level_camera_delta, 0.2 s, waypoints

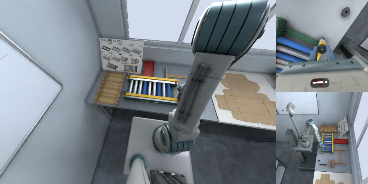R 321 624 320, 0 100 0, 39 0 -92, 29. Base. Camera 732, 0 85 52, 100 0 0

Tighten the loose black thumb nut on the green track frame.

R501499500500520499472 B500500500
